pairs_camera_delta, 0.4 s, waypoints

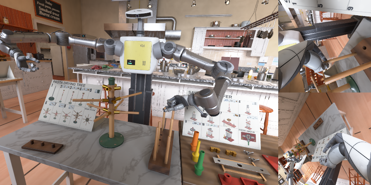R -637 -171 807, 100 9 3, -8 100 -5, 13, tips 15 30 134, 17 71 136, 7 47 80, -11 43 71. L 156 99 761, -89 44 12, 0 27 -96, 0, tips 17 -40 134, 17 -62 135, 7 -49 68, -11 -46 60. Base. Camera 471, 6 -96 -27

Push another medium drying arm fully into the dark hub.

R: position x=+0 y=+0 z=+0 grip=-1 thumb thumb_x=+0 thumb_y=+0 thumb_z=+0 index index_x=+0 index_y=-1 index_z=+0 middle middle_x=+0 middle_y=+0 middle_z=+0 ring ring_x=+0 ring_y=+0 ring_z=+0 | L: position x=-22 y=-69 z=-4 rotation rx=-0.4 ry=+4.5 rz=-4.5 grip=+1 thumb thumb_x=+2 thumb_y=-16 thumb_z=-6 index index_x=+3 index_y=+16 index_z=-6 middle middle_x=+0 middle_y=+0 middle_z=+0 ring ring_x=+0 ring_y=+1 ring_z=+1 | base forward=+0 left=+0 turn_left=+0.0
